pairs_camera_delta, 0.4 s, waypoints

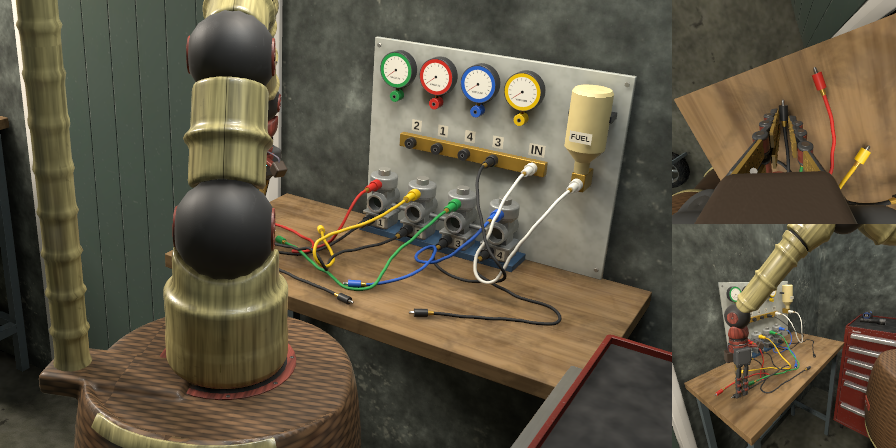R -174 9 1798, -9 89 45, 76 -22 61, 13. Base. Camera 746, 3 -92 -39

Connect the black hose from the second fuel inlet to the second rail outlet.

position x=+9 y=-95 z=-122 rotation rx=+0.3 ry=+14.1 rz=+5.9 grip=-13 | base forward=+0 left=+0 turn_left=+0.0
